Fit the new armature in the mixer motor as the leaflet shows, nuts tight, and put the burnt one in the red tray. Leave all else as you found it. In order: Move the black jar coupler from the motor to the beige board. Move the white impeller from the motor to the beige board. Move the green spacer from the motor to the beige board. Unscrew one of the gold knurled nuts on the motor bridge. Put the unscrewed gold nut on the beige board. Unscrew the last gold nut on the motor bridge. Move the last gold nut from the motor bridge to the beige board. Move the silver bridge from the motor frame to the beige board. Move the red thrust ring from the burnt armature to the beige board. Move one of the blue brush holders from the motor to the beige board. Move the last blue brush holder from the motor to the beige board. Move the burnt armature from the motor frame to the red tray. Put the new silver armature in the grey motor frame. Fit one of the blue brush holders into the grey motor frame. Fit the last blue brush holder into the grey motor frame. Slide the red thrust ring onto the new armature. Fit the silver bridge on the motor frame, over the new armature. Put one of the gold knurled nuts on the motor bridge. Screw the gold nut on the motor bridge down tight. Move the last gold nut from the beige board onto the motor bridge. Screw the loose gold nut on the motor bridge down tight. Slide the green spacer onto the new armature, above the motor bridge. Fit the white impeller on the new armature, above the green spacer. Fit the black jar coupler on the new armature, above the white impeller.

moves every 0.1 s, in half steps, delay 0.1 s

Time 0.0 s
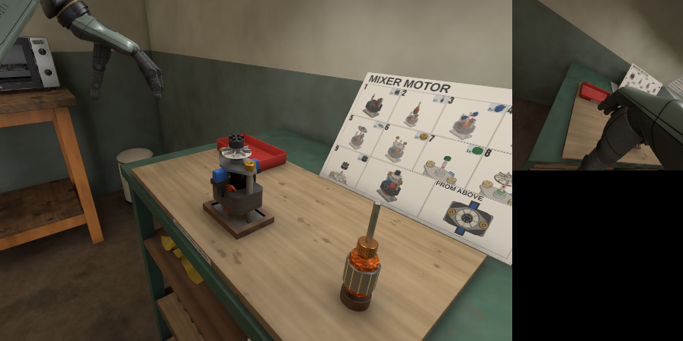C526 R423532425500600500596500529115t519487648i527625649m505626650r484626645e379524343

hold
Rm500498500
Ri497500500m500477498r500488501
Ri495500500m501448482r500451492
Ri493500499m502436455r502430465
Rm502454450r503441438
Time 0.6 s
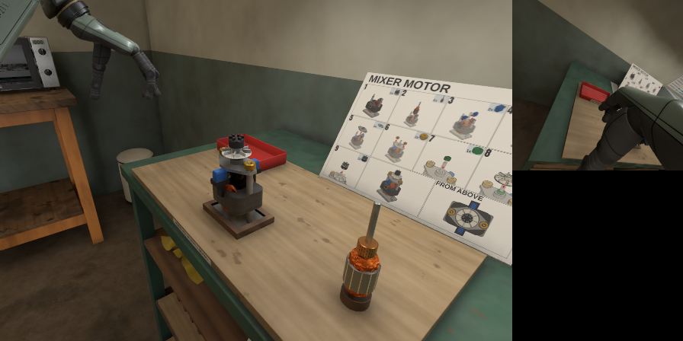C526 R423532425500600500596500529092t519487648i522623649m506572630r483576635e379524343

Rm502480465r504473445
hold
Rm500498492r500500491
Ri500501500m500500494
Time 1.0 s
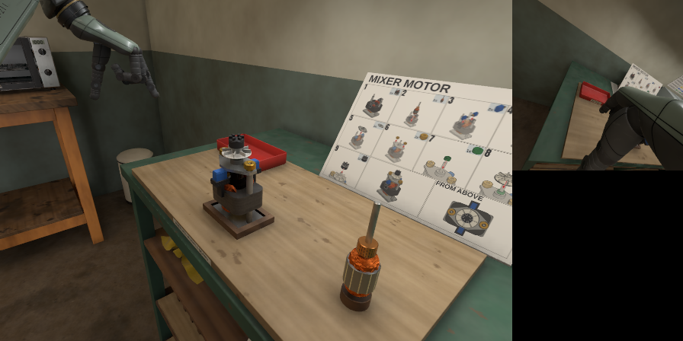C526 R423532425500600500596500529081t520487647i520621650m508552594r487549581e379524343

R509500493t500503501i500497500
R521498482t500507501i500494500
R541496466500496500500t500510501i500491500
R561494451500490500500t500511500i500490500
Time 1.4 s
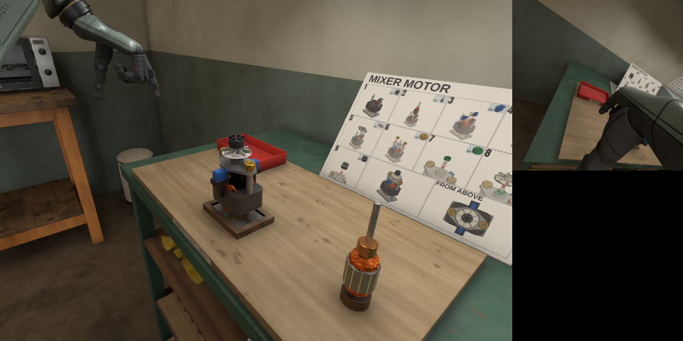C526 R428531420500600500595500530070t520494649i520614650m508553590r487549580e381525340

R575490441500488500500t500510500i500490500
R579486436500488500500t500510500i500490498
R580484434500488500500t500510500i500490492
R580484434500486500500t500510495i501490486
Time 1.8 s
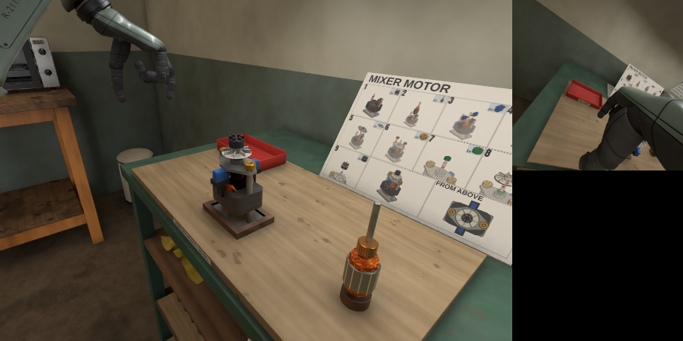C526 R446529406499600500592500539050t520507649i520600647m508553590r487549580e387526333

R582484435501486498500t501511488i502490483
R581482437501488498500t501510484i502491488
R579482436500488500500t501507487i501496495
R580484434498486499500t501505491i500496499
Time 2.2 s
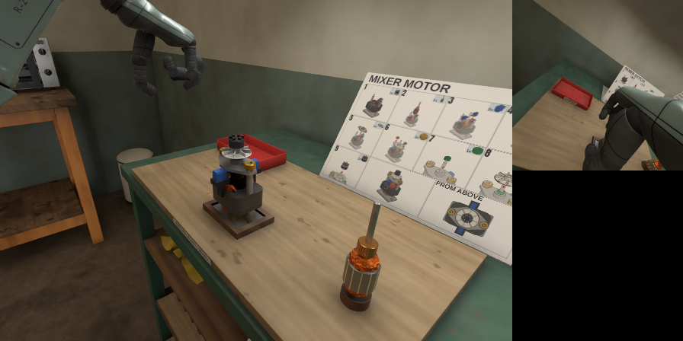C526 R464525392500600501587500549031t521520633i522588630m508553590r487549580e396526328

R582486435498486499500t501505495
R581484437500486500500i500498500
R577490438501488498500t500503499
R573496441501490498500t500502500
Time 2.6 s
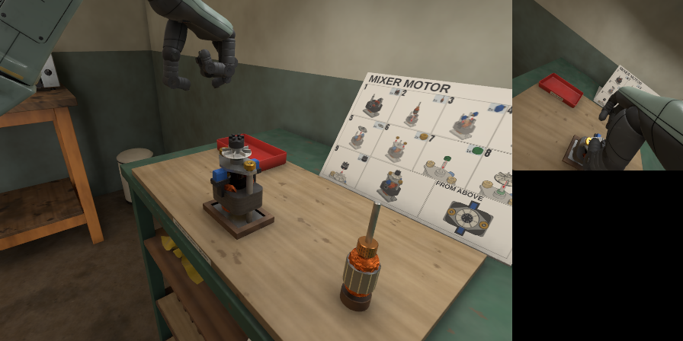C526 R481522377500600500581500558025t522525628i522585630m508553590r487549580e406524324

R559504453500494500500t500501500i500499500
R538512471t500501500i500500499
R515514486i500501500
R503506497499500497500i500501500
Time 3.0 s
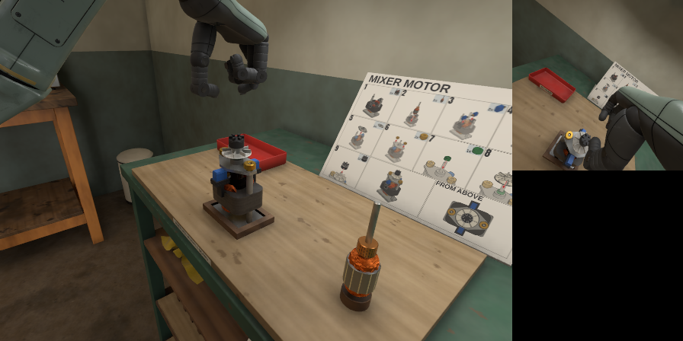C526 R490524370499600500579500561023t522527628i522585630m508553590r487549580e411522320

hold
hold
R500504500
R503514499
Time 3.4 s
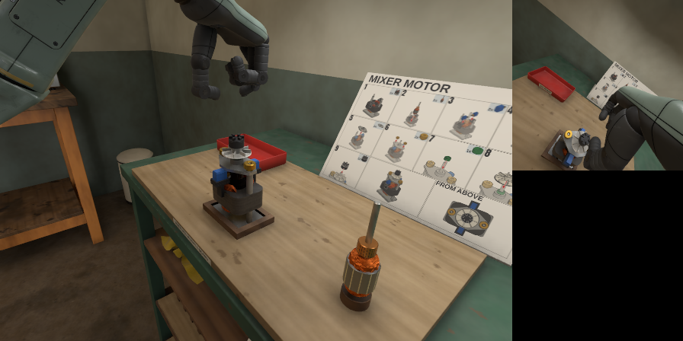C526 R491524370500600500579500561023t522527628i522586630m508553590r487549580e410523320

R505526498
R505534498
R508540496
R508542496
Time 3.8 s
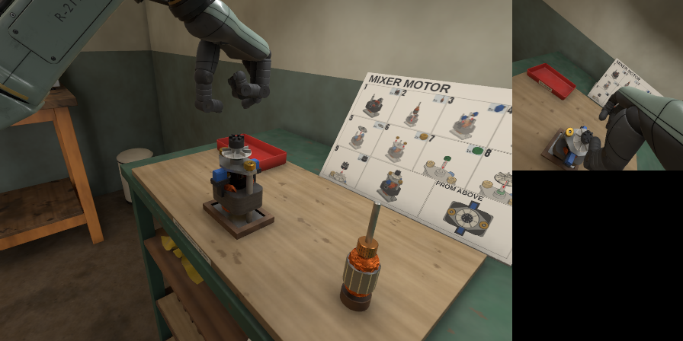C526 R492531369500600500579500561023t522527628i522586630m508553590r487549580e407524318

R508542496
R505542498500500500500
R503542497
R503536499
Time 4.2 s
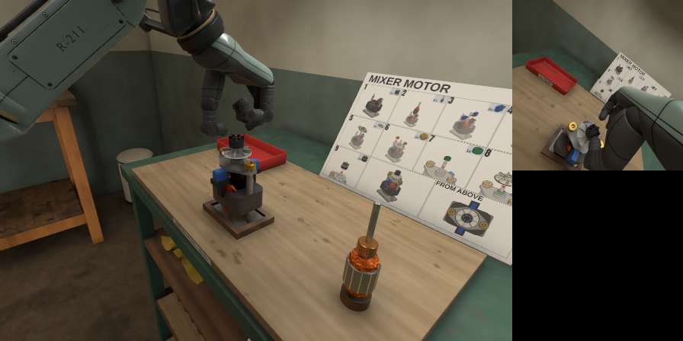C526 R493541369500600500579501561023t522527628i522586630m508553590r487549580e404526316

R500526500
R498514499
hold
hold
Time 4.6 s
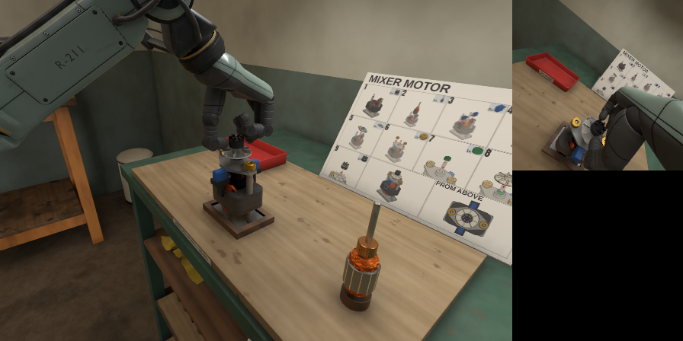C526 R493545369500600500579500561023t522527628i522586630m508553590r487549580e402527316

Rt500501500i500498500
Rt500505500i500495500
hold
Ri500495500
Ri500495500
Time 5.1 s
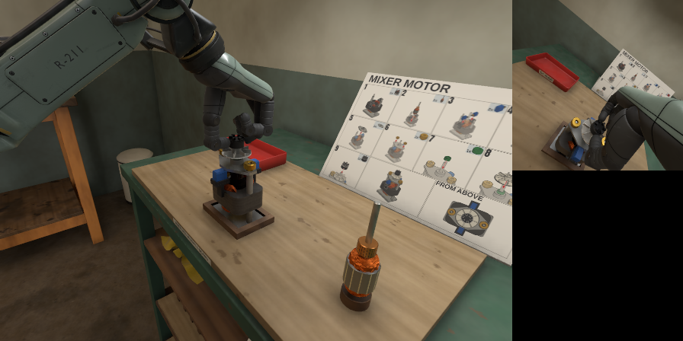C526 R493545369500600500579500561016t522532628i523581630m508553590r487549580e402527316

Rt500501500i500495500
Rt500502500i500495500
Rt500503500i500499500
Rt500501500
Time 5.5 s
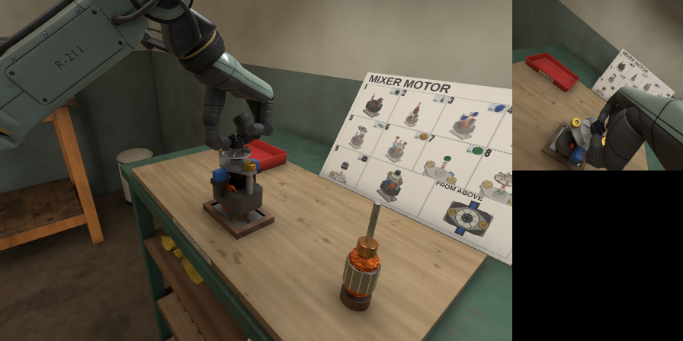C526 R493545369500600500579500561012t522533629i523577631m508553590r487549580e402527316

Rt501501499i501497498m500500499r500500499
Rt501504498i501493497m500499496r500500496
Rt501506498i501492497
Rm500500496r500500496
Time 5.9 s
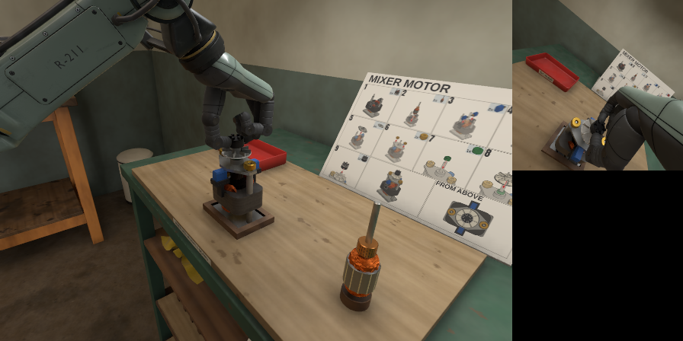C526 R493545369500600500579500561011t522534628i524576630m508552586r487549577e402527316

R500492500t500507498i501493498m500500496r500500497
R500482500m500500496r500500497
R500478500m500500496r500500497
R500480500i501492497m500500496r500501497
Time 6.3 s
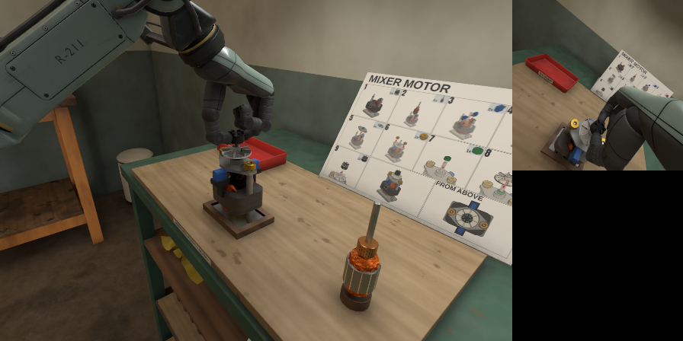C526 R493542369500600500579500561010t522535628i524576631m508552582r487549573e404526316

hold
R500496500m500500497r500501497
hold
Rm500501498r500501497
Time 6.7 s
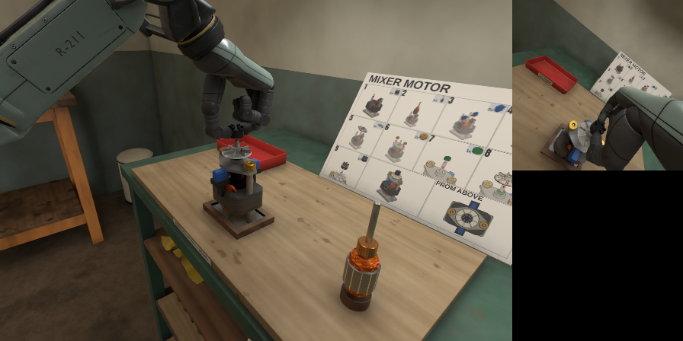C526 R493540369500600500579500561010t522535628i524575631m508552578r487550569e404526316

R501500498
R501498485501500498500
R503498467504500495500m500501499r499501500
R504512446506500487500
